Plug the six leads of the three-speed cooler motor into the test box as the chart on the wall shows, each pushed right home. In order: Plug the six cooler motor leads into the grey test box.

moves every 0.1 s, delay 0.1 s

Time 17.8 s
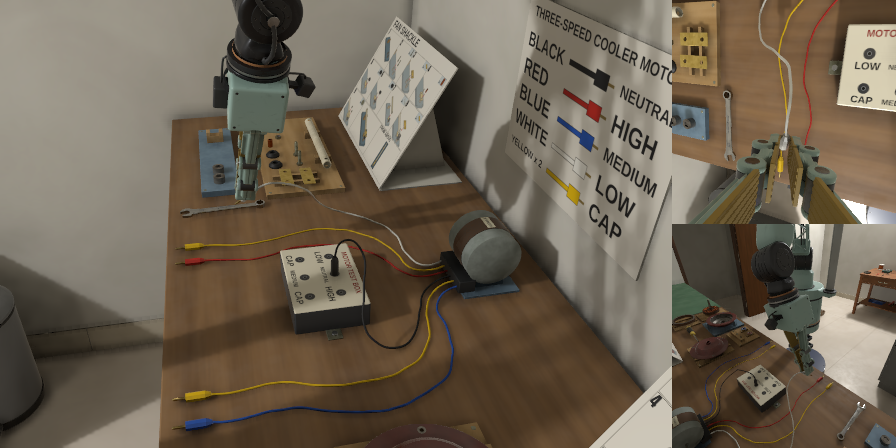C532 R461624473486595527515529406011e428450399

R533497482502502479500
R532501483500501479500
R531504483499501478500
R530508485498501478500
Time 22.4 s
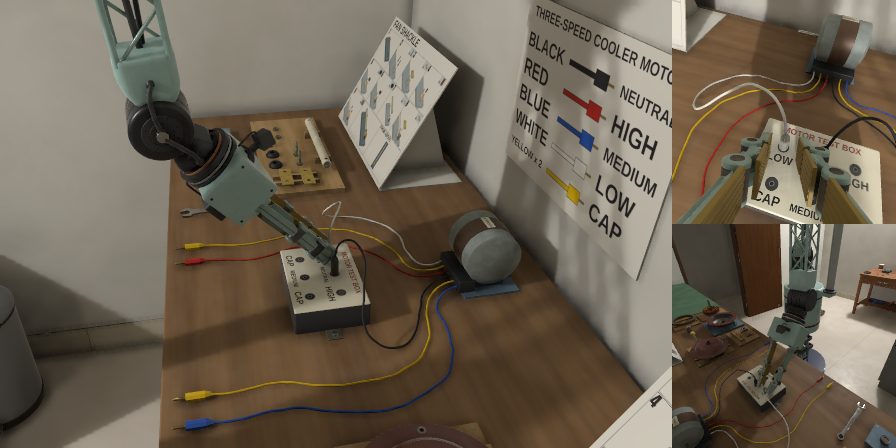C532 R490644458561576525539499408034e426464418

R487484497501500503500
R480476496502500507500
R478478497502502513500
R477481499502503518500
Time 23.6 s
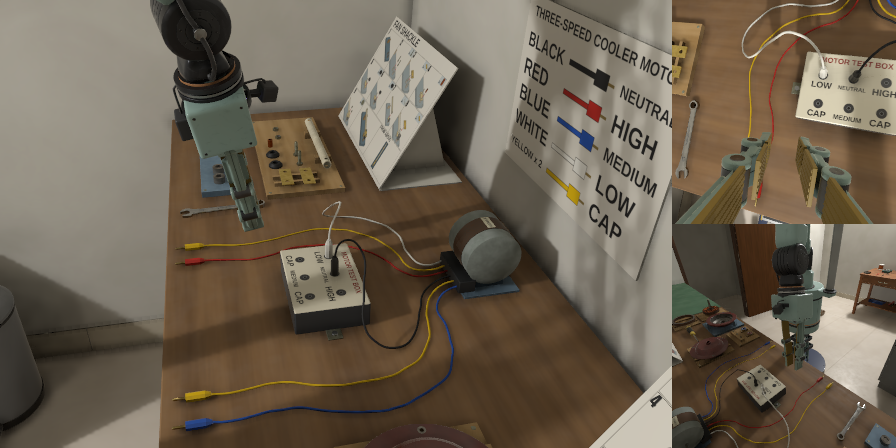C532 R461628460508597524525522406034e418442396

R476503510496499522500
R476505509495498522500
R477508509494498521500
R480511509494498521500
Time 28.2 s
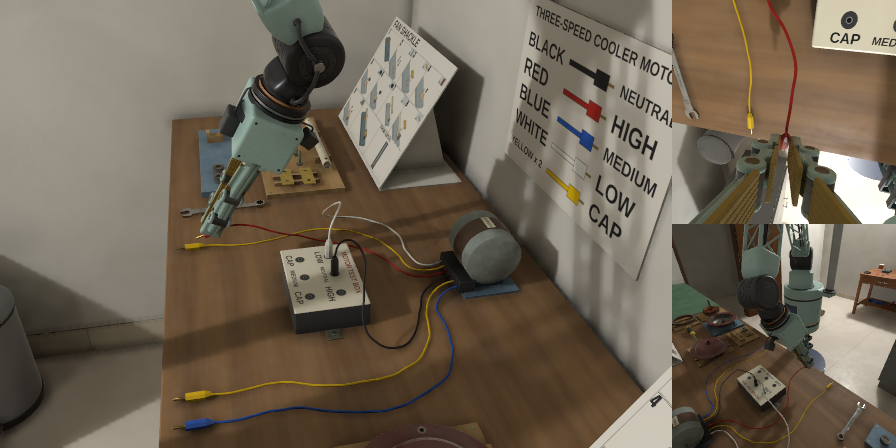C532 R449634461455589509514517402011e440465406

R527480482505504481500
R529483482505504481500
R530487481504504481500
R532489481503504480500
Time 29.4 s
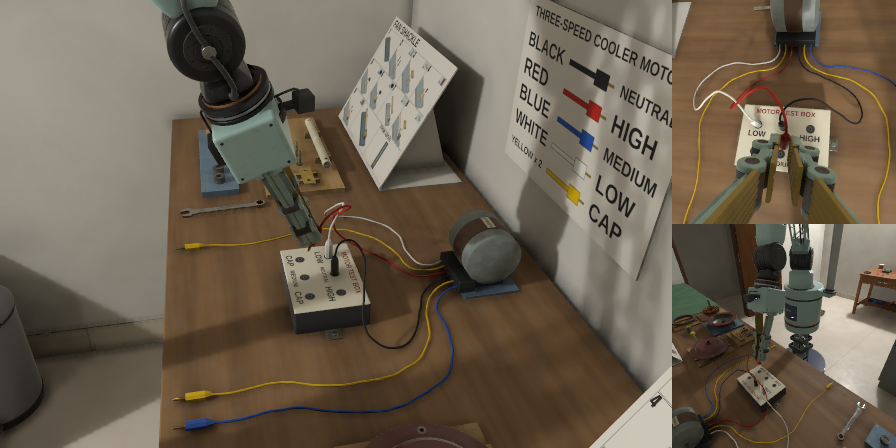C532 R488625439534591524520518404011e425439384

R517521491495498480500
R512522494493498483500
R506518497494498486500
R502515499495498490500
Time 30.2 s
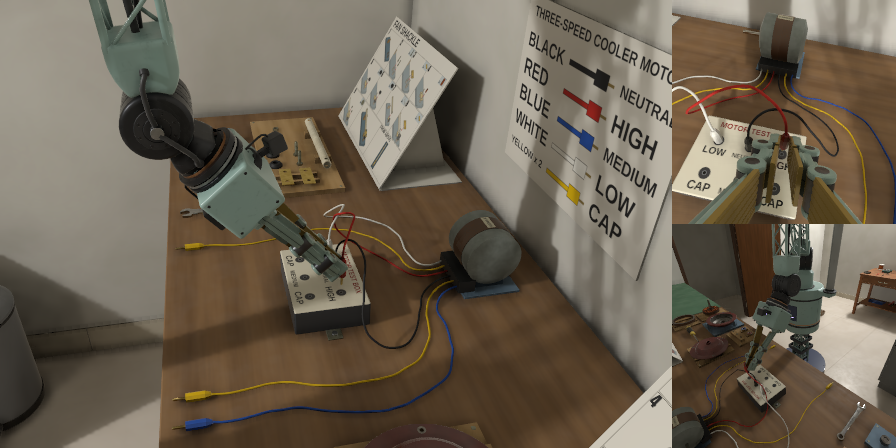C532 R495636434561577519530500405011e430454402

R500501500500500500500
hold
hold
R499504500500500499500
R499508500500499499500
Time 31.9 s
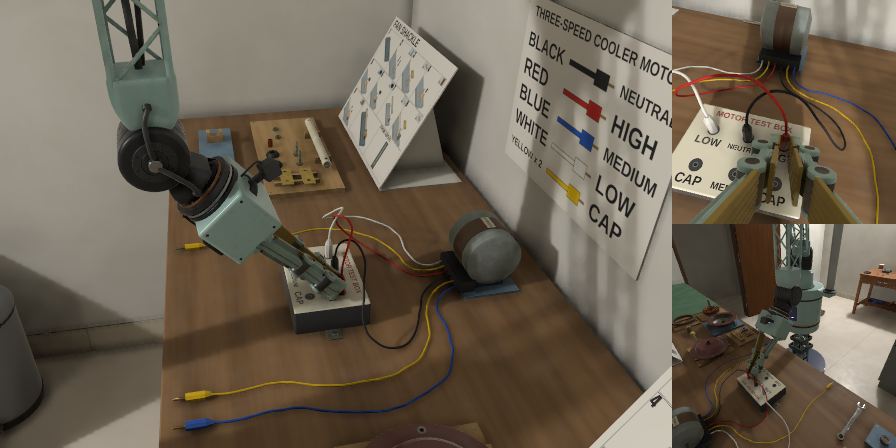C532 R495645434563575520531499405011e435464409

hold
R500499500
hold
hold
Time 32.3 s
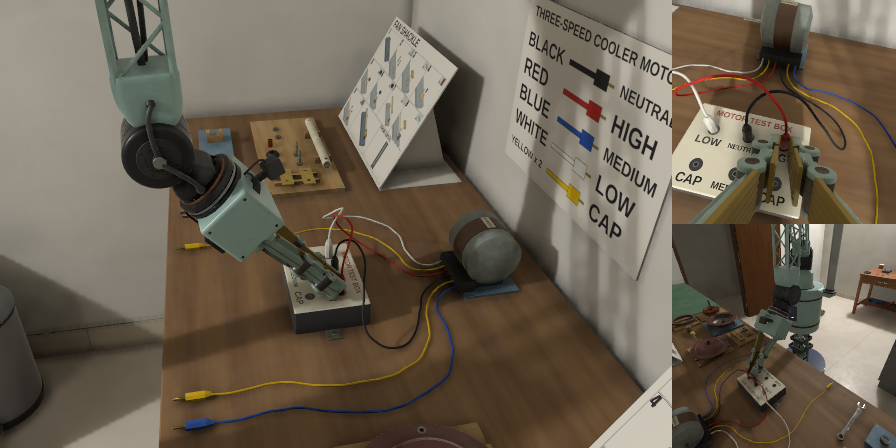C532 R495644434562576520531500405011e435462408

R500499500500501500522
R499499500500500500500
hold
hold
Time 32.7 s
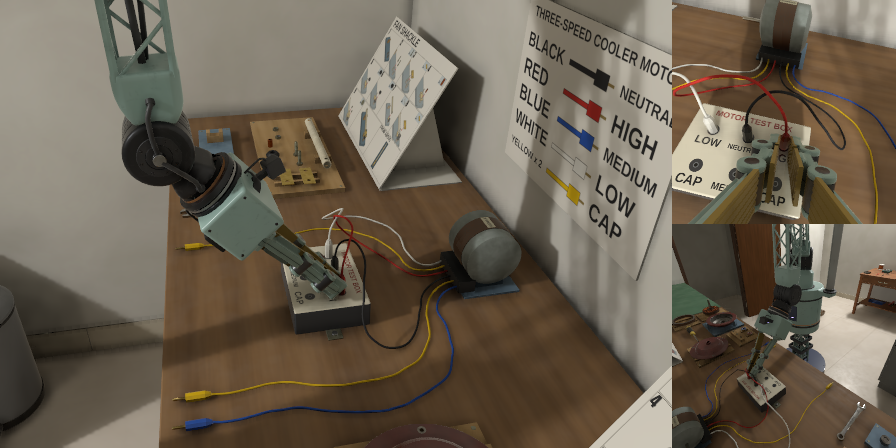C532 R495644434561577519531499405017e435462408

hold
hold
R496494500501500501500
R487484499501500502500
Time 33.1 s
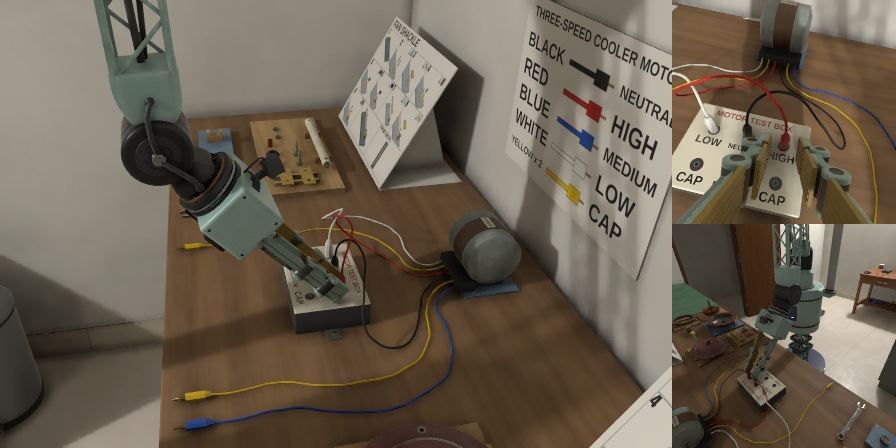C532 R495644434561577519531499405034e435462408

R479477501502500506500
R475477505503502512500
R474480510504503517500
R471481515504503520500
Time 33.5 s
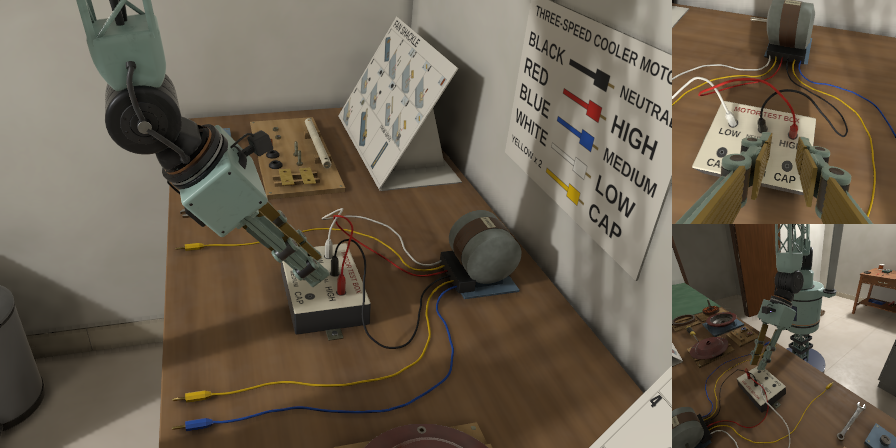C532 R486636435553582521528506404034e428452402

R469484520503502521500
R468487523502501522500
R467490527502500522500
R468491529502499523500
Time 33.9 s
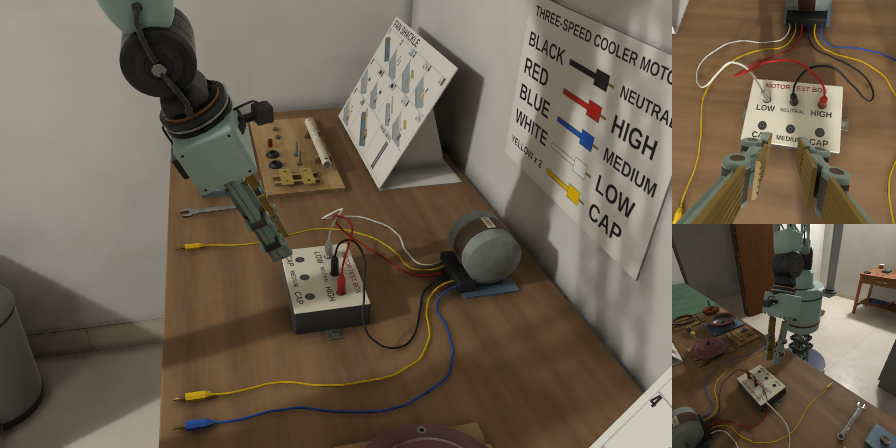C532 R475630442533592522523515404034e420442393

R469493532500498523500
R470493534498497522500
R470498533498497522500
R471503531498497522500
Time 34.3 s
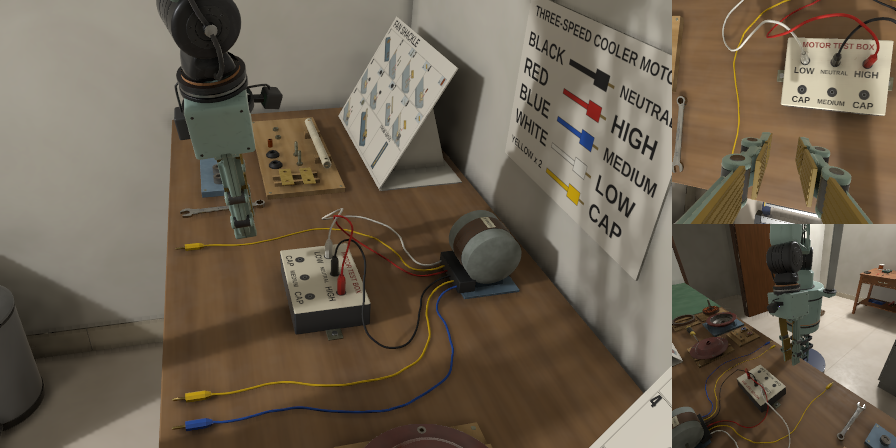C532 R459628455502598520518520404034e420442393

R473505530497497522500
R473507529496497521500
R476510528496497521500
R477512526495496521500
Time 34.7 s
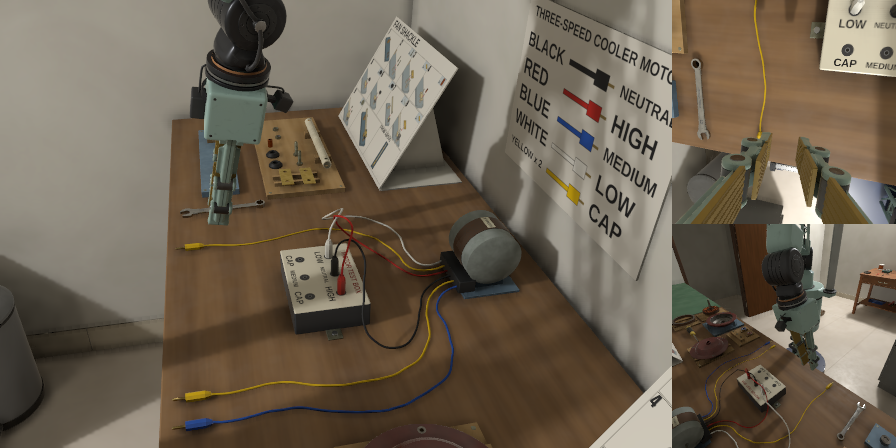C532 R448630467475596513516517403034e425451402

R481514523494496521500
R482516521494496520500
R485517518493497520500
R487519515492497519500
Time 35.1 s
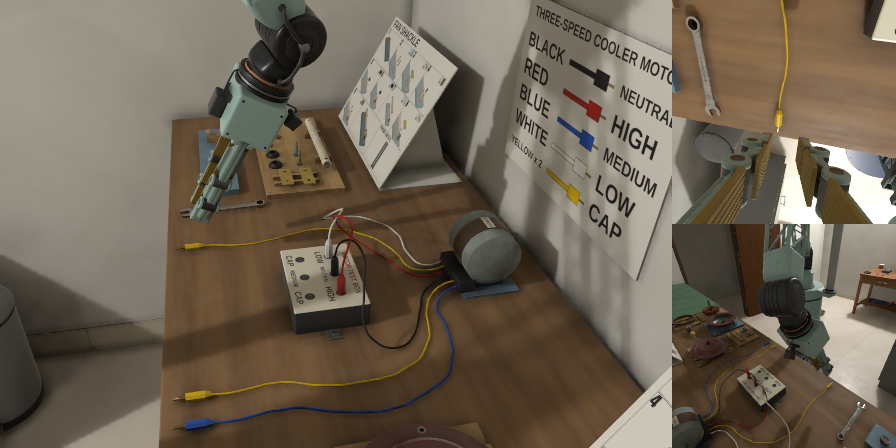C532 R440635476450587500518511402034e434469416

R490520512492497518500
R492519509493497517500
R495517505494498514500
R497514502495499511500
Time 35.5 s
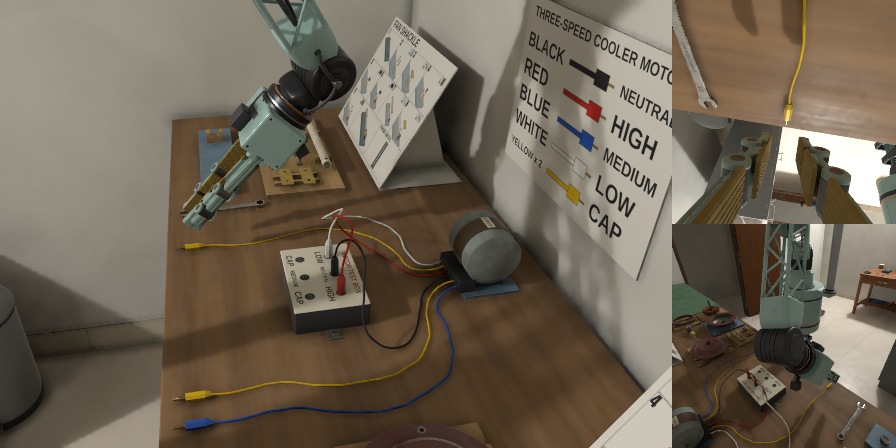C532 R436643481432572487521503402034e443492428

R499509501497499508500
R500506500498500505500
hold
R500501500
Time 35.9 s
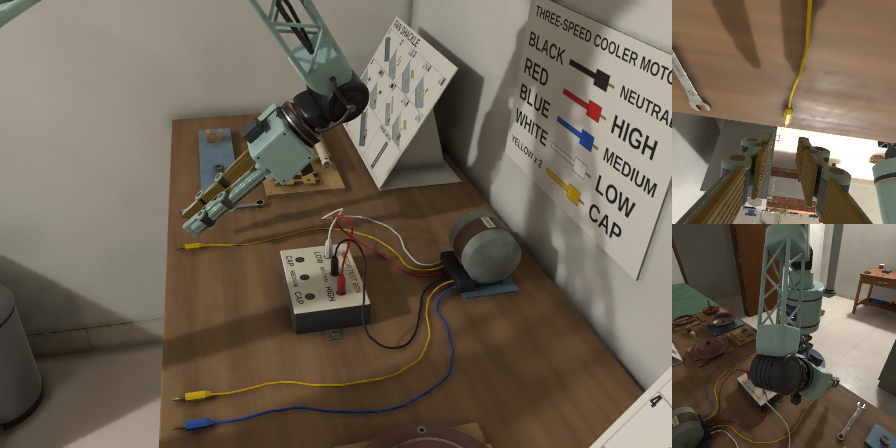C532 R436646481426565483523500403034e447505432

hold
hold
hold
R500508500
R500516500
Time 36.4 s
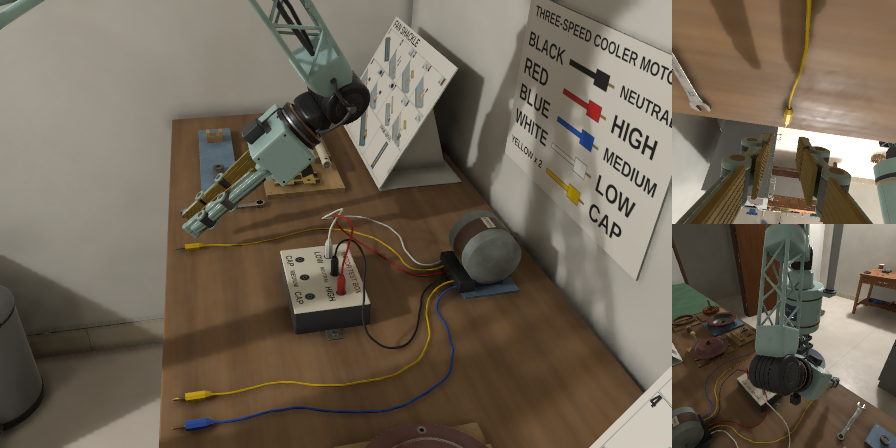C532 R436646481426565483522500402034e447506432

R500521500
R500520500
R500515500
R500510500
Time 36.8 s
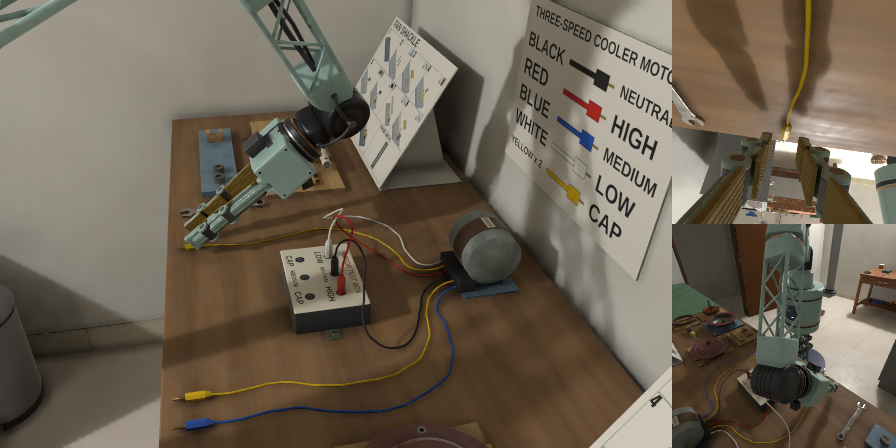C532 R436652481425564483522500402034e449512434

R500504500
hold
hold
R500500500500500500490
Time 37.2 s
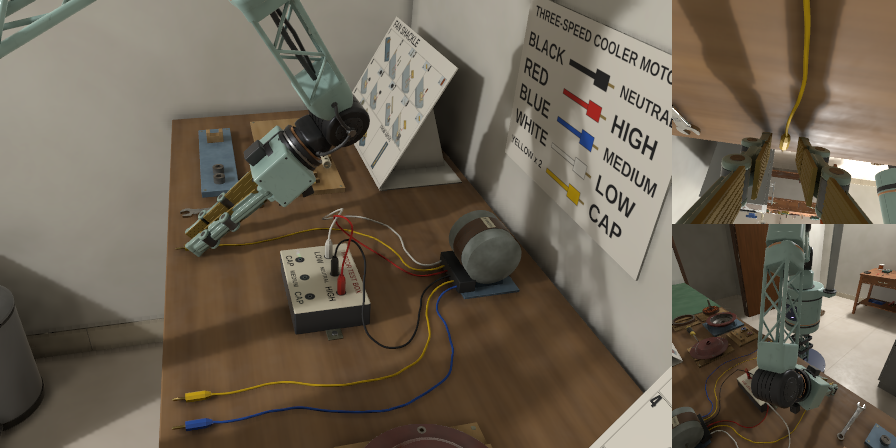C532 R436656481425564483522500402034e449514434

R500500500500500500466
hold
hold
hold
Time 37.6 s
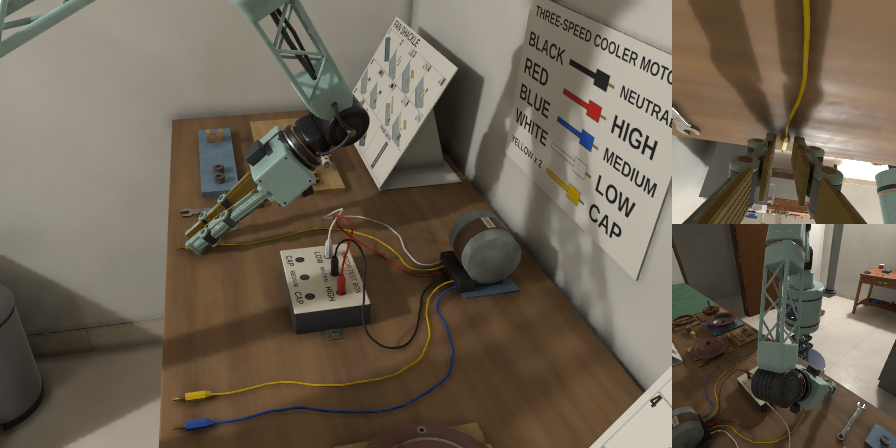C532 R436656481425564483522500402015e449514434

hold
hold
hold
R501491499502501497500
R503482497505503494500
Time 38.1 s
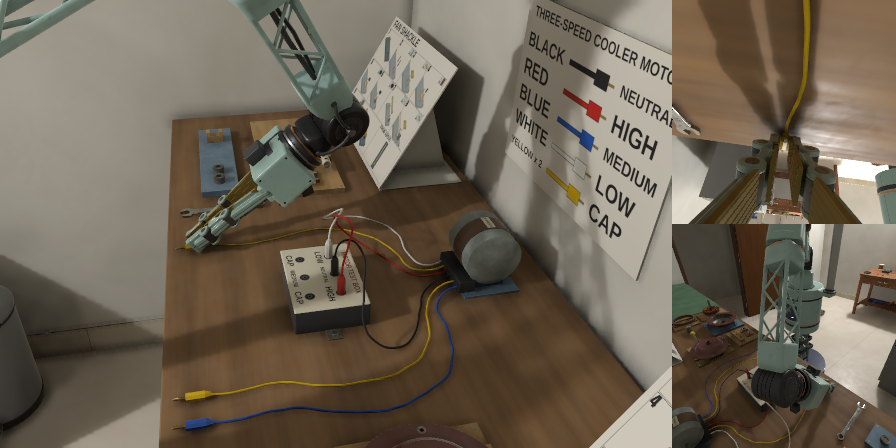C532 R436656481425565483522500402011e449513434

R505472494508504489500
R508469493509504486500
R510467491509504485500
R512469490509504484500
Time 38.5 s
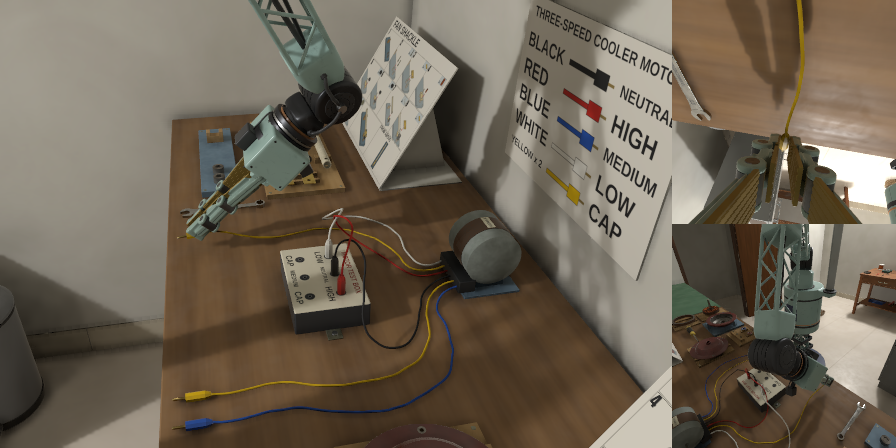C532 R438647479433574494517508402011e446493426

R515471488508504483500
R517472487508504482500
R519475487507504482500
R520478487507504482500
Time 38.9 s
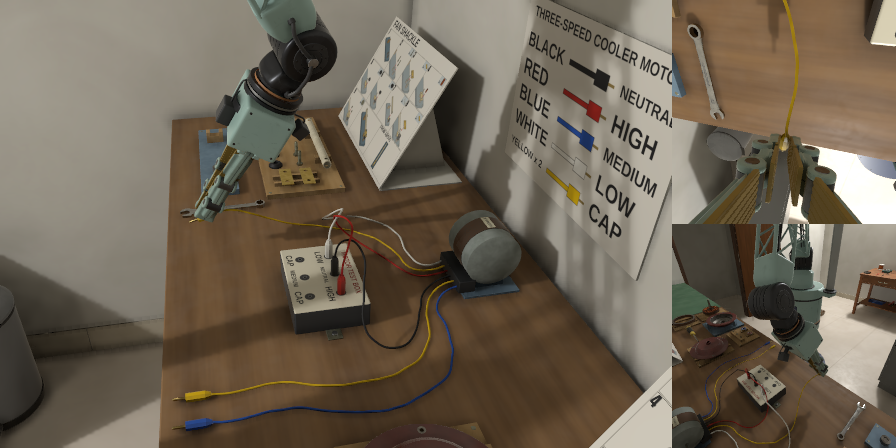C532 R444635475452587510513518403011e437467412

R522481486506503481500
R523483485505503480500
R523487486505503480500
R524490486504502480500
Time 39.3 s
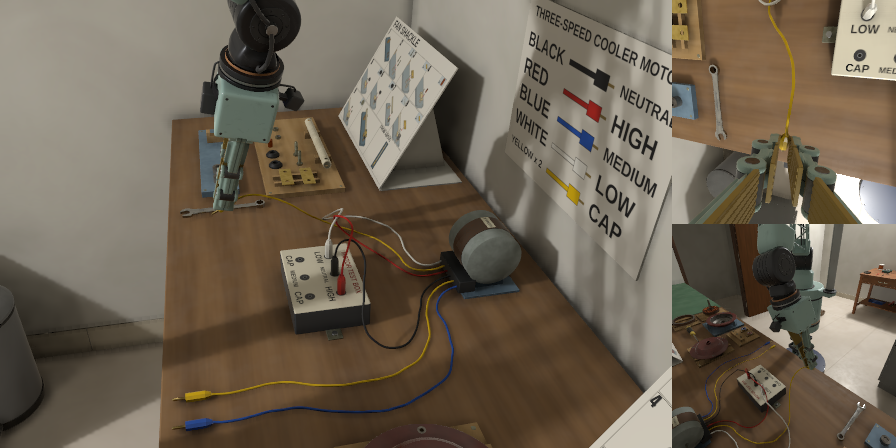C532 R453626469477595522513526404011e427450399

R525494486503502479500
R525497487502502479500
R524501488500501479500
R524504488499501479500
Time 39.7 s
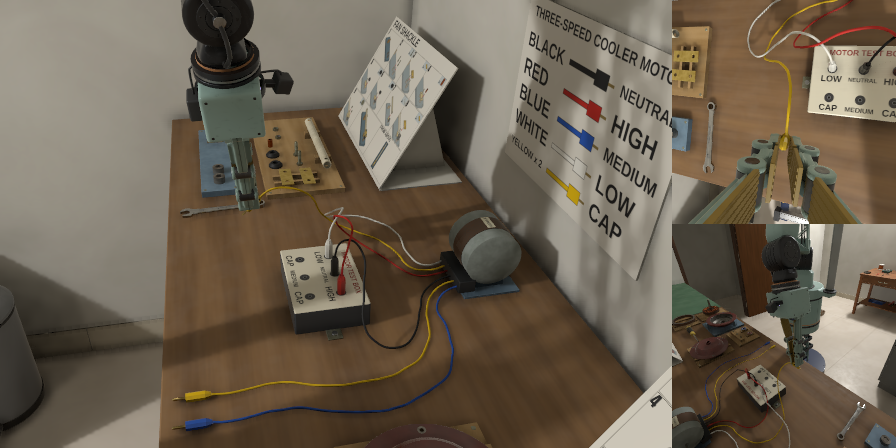C532 R463623463504596529518528406011e420441392

R522509489499500479500
R520514489498499478500
R517520488497498478500
R514520490495497479500
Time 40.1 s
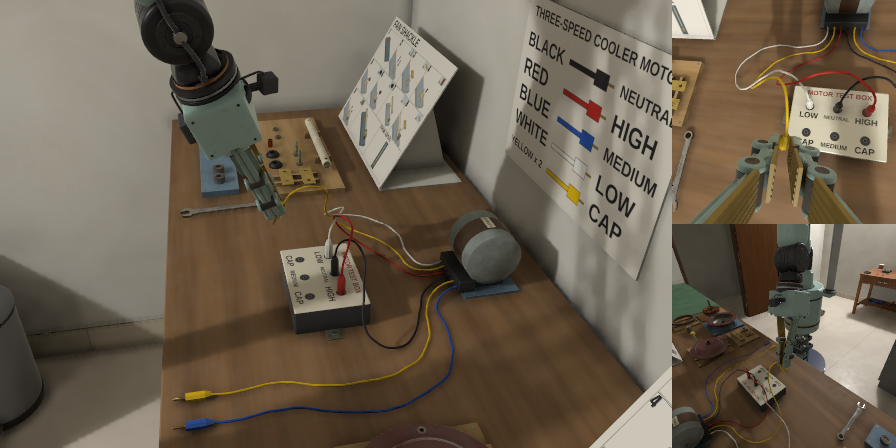C532 R473625459531591529526522406011e416441395

R510520495495497481500
R506520497494497483500
R502517499495498486500
R500515500496498489500
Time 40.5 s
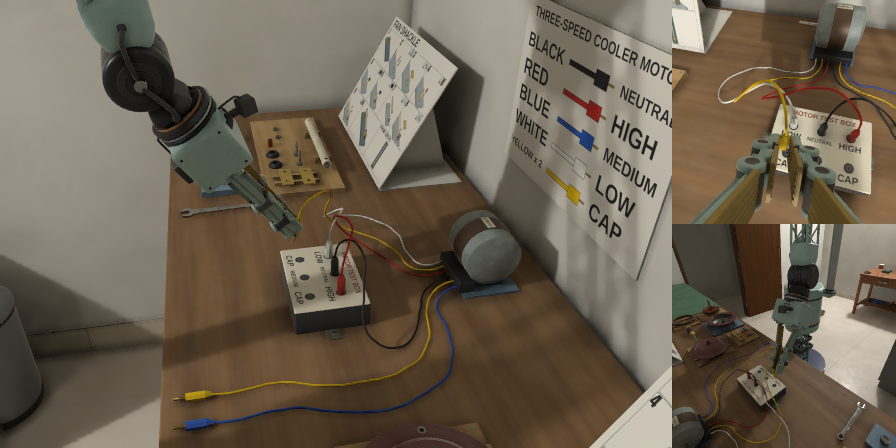C532 R478632455551582526535508407011e416449407

R499510501497498493500
R499506502
R499503501
hold
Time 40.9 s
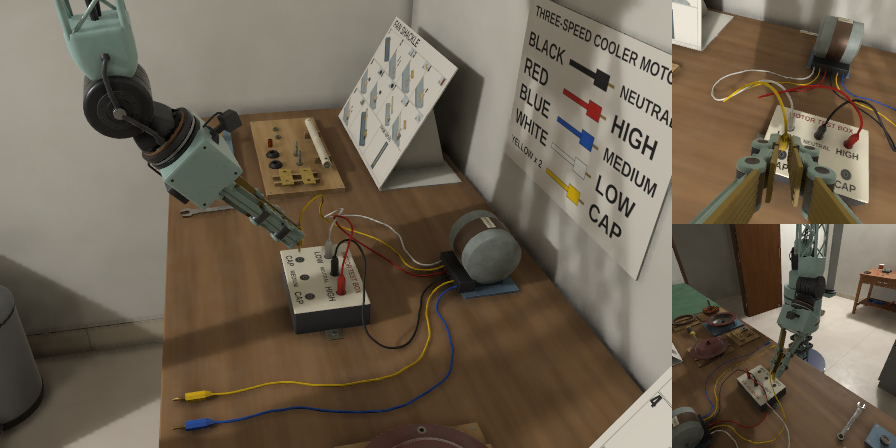C532 R478636455560576525538500407011e415456415

hold
hold
R500504500500500499500
R500508500500499498500
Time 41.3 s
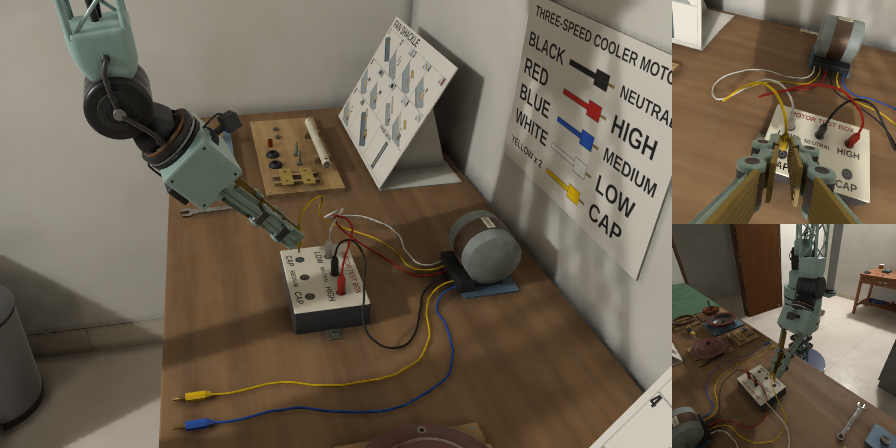C532 R478636456559577525538500407011e416456415

R500511500
R500512500500500499500
R500511500
R500510500
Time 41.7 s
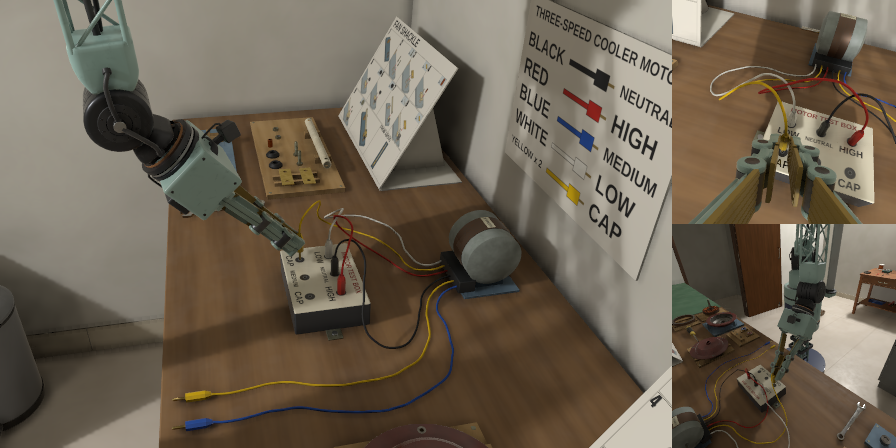C532 R478640455561575525538500408011e417460419

R500509500
R500510500
R500510500
R500511500
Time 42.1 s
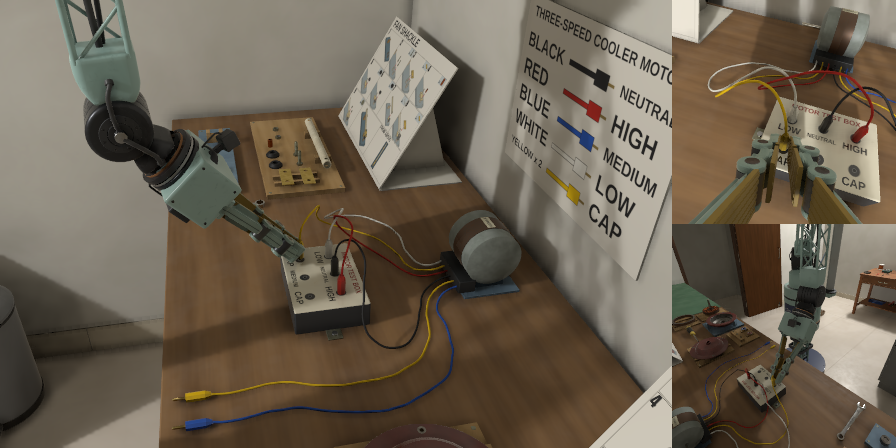C532 R478643455562575525538499408011e418463421

R500510500
hold
hold
R500503500
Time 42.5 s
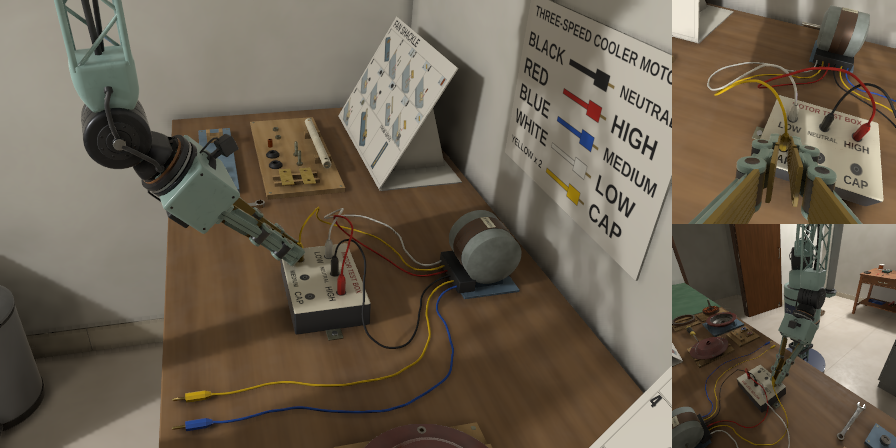C532 R478645455562574526538500408011e419465423

R500499500
hold
R500499500
hold
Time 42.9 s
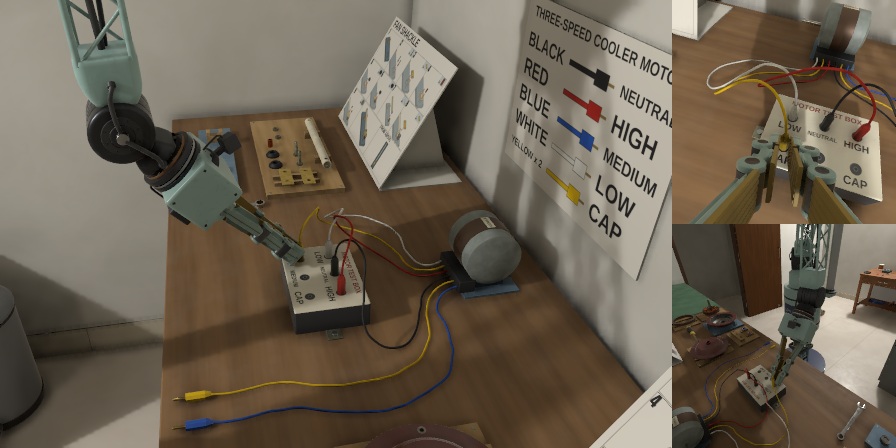C532 R478644456561576524538499408011e418463421

hold
R500499500500500500522
R499499500500500500500
hold
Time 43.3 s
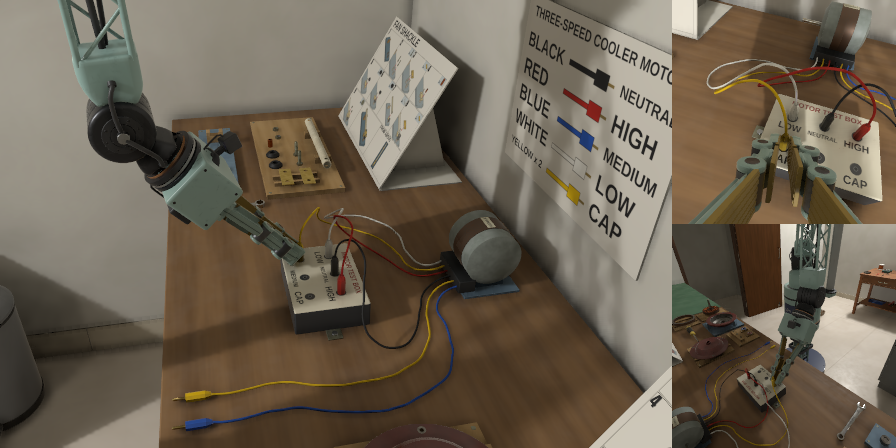C532 R478644456561576524538499408012e419463421

hold
R500499499
R493490495501500502500
R486480490501499504500
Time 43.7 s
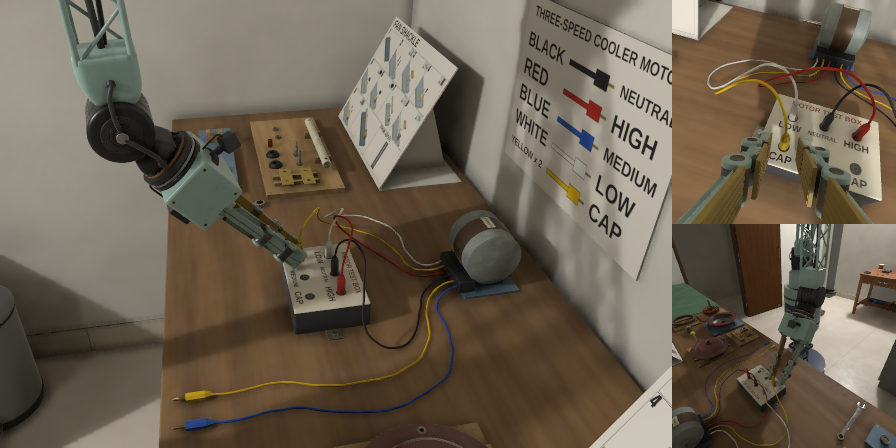C532 R478644455561576525538499408034e418463421

R482474483500500510500
R482477479499501516500
R483480473499501520500
R483482469499501521500
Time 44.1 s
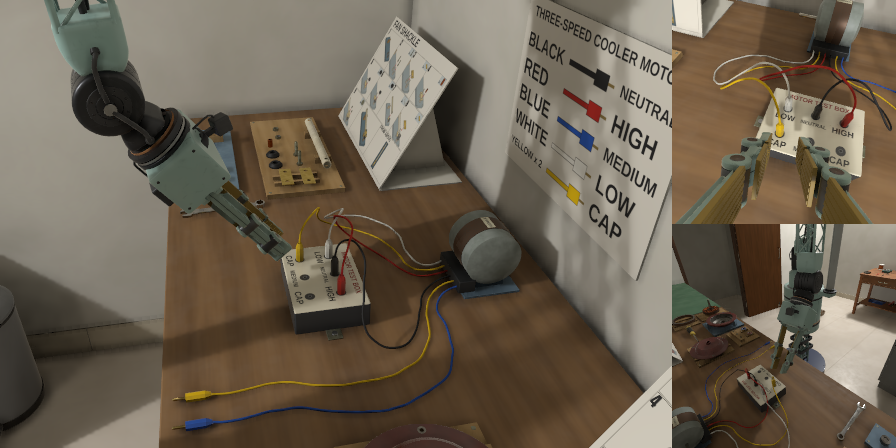C532 R471635449552582525537504407034e415450409

R485486465498502522500
R486489463496502522500
R488493462495503522500
R488496462495503522500
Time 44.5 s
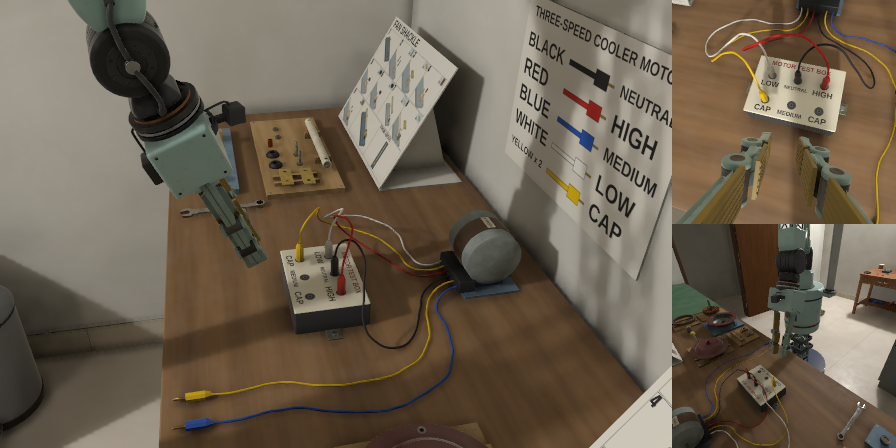C532 R465629435528594521533512406034e417438389

R489500461495503521500
R491503462494502521500
R492505464494502521500
R494507466493502521500
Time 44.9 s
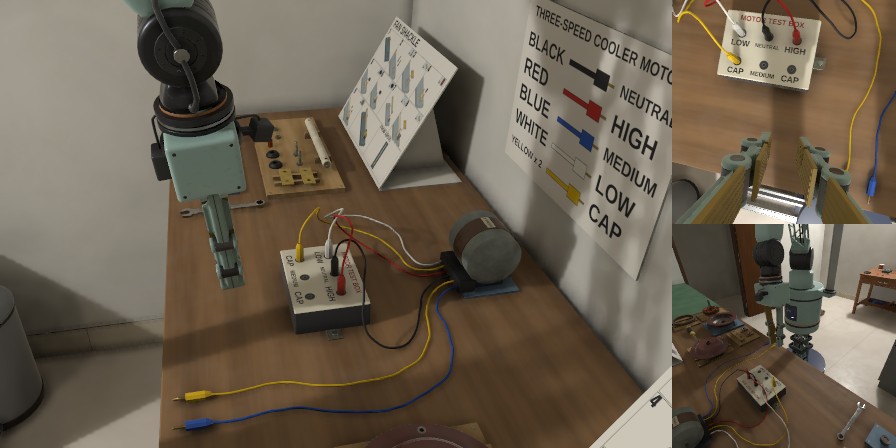C532 R460628420501599515525514404034e425435377

R494508468493502521500
R495510470493502521500
R496512473493501520500
R496513475493500520500
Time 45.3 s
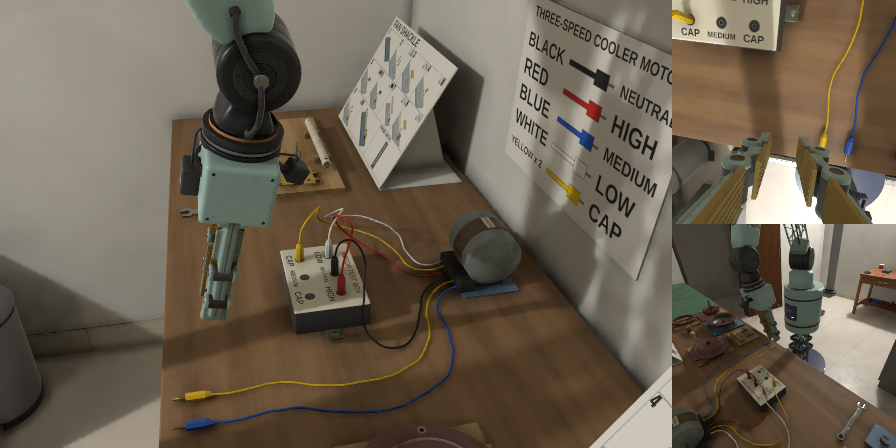C532 R457631406473596507518512402034e439442373

R496514478492499520500
R497516480492499520500
R498518484492498520500
R498518486493497520500
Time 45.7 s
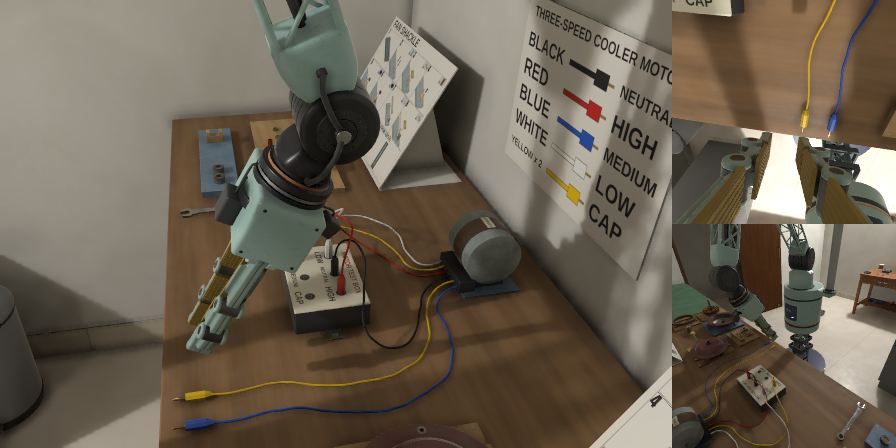C532 R456636397448586498516507401034e456457374

R499518490493497518500
R499517493494496516500
R499514496495496513500
R499511498496497509500
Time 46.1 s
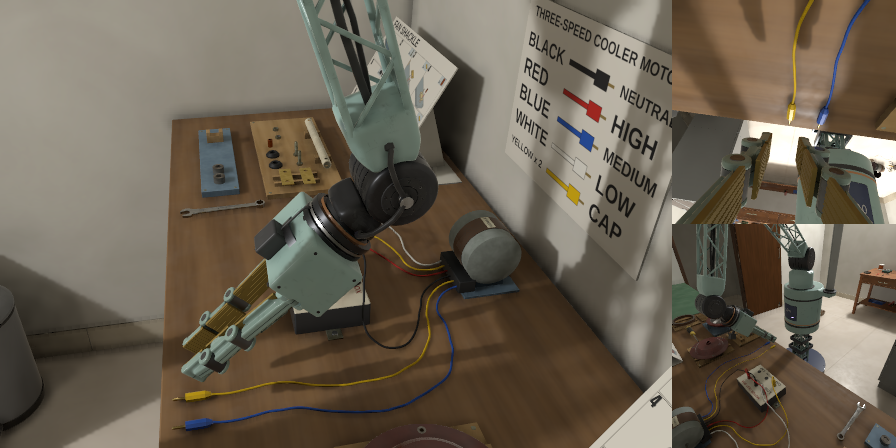C532 R455643392429569488519502402034e472477379

R499507500497498505500
R499504500499499503500
hold
R500500500500500500500
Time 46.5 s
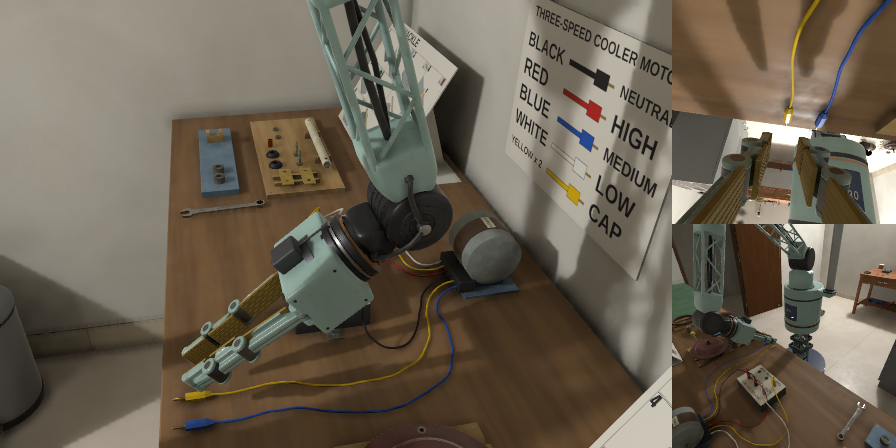C532 R455646392423561483522500402034e477487383

hold
R500501500
hold
hold
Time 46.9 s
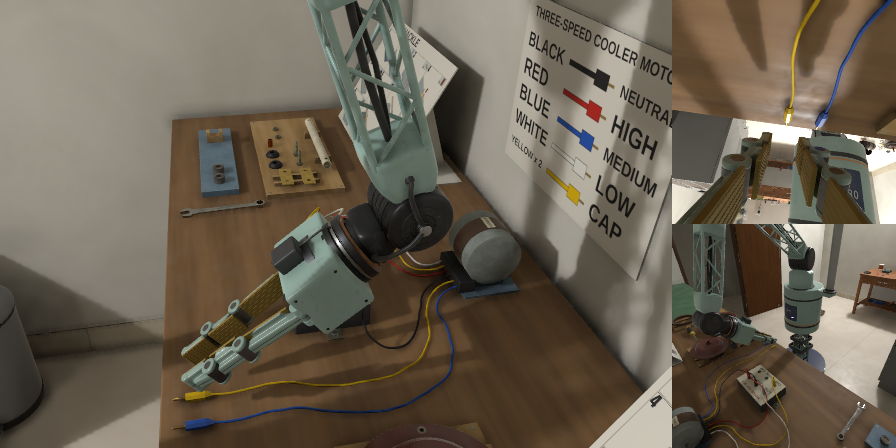C532 R455646392423561483522500402034e477487383

R500508500
R500516500
R500521500
R500519500500499500500
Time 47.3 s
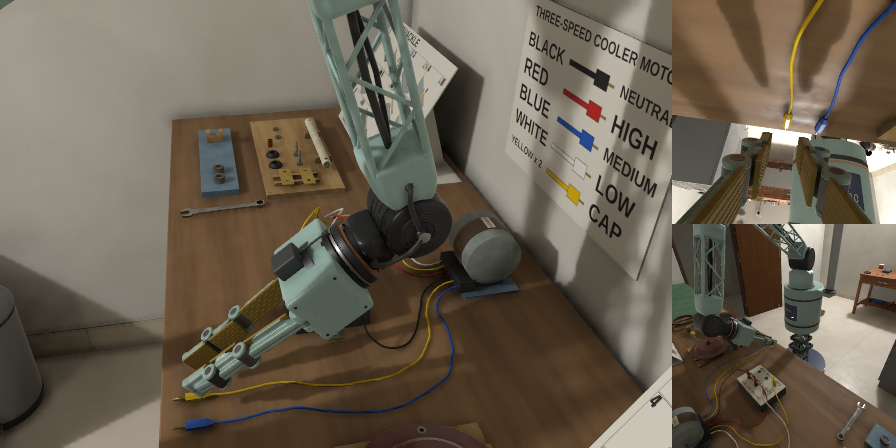C532 R455650392423561483522500402034e478490383

R501514500
R500510500
hold
hold
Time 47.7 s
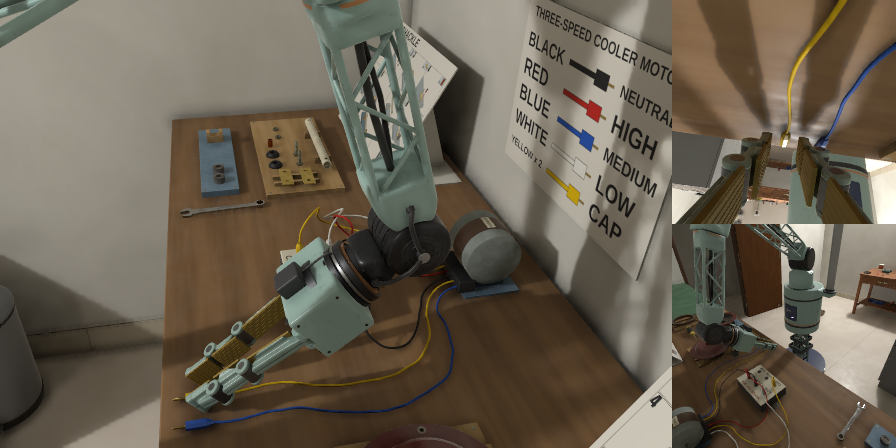C532 R455656392423561482523500403034e481496385

hold
R501500500500500499466
hold
R500500500
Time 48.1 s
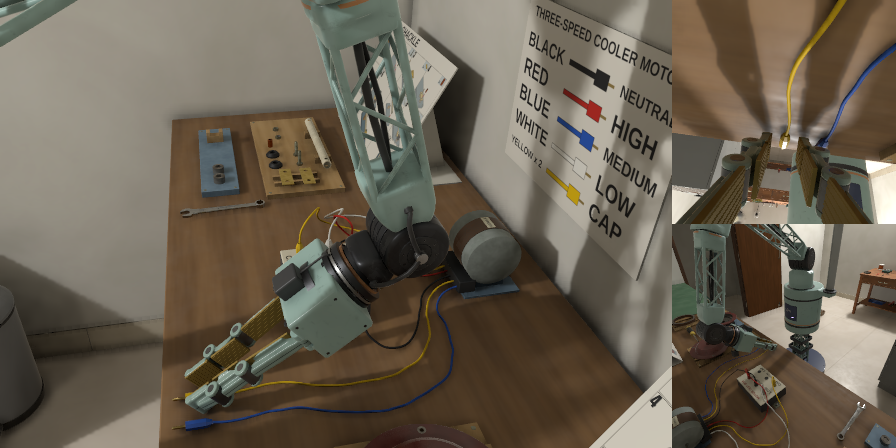C532 R455656392423561482522500403033e481495385

hold
hold
hold
hold
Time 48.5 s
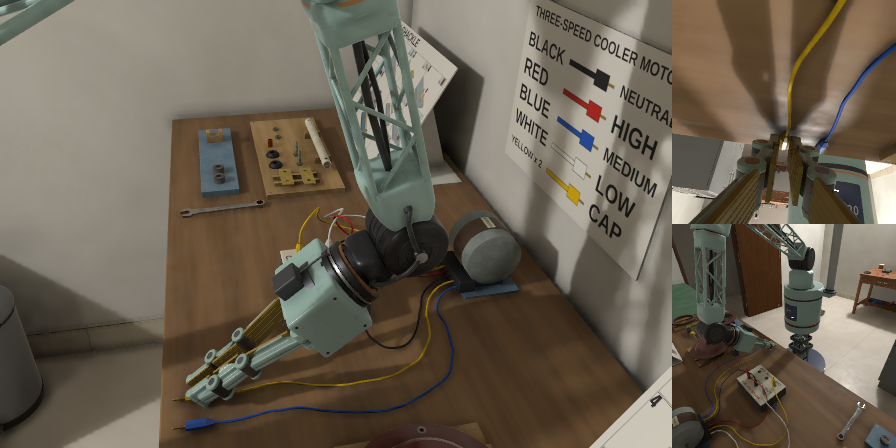C532 R455656392423562482523500403011e481495385

hold
R500492501501501497500
R501484501503502493500
R502476502505502488500
R503473503505502485500
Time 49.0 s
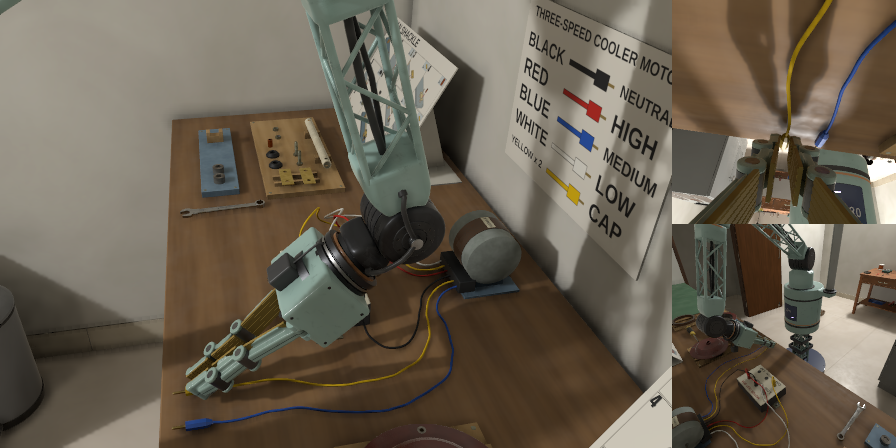C532 R455652392427567485521501402011e478489383

R504471506505501484500
R505470507506501483500
R506472509506501483500
R507473510506501482500
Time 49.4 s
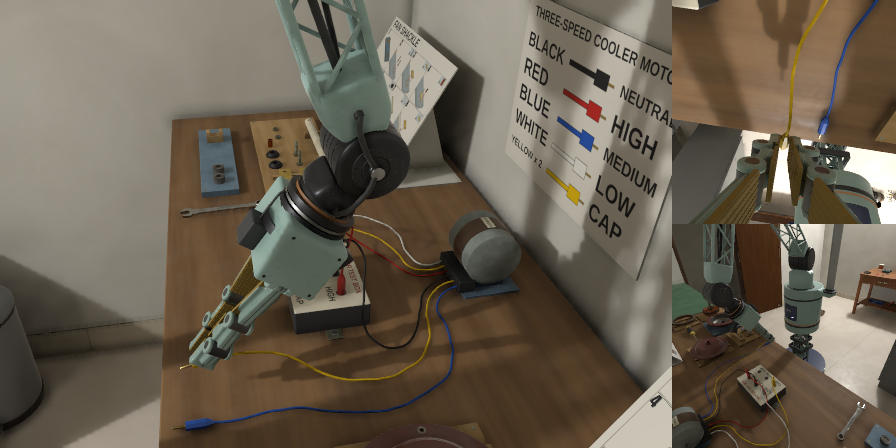C532 R457642394442581492520504402011e463466377

R509476512506500482500
R510478514507500482500
R511481515507500482500
R512482516506500482500
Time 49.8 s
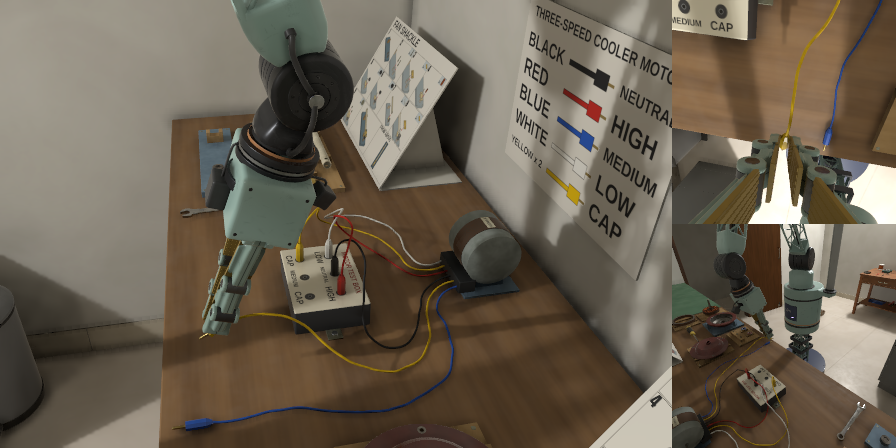C532 R461631400468595502521509403011e446446372

R513484518506500482500
R515487519506500482500
R516490521506499482500
R517492522506499481500
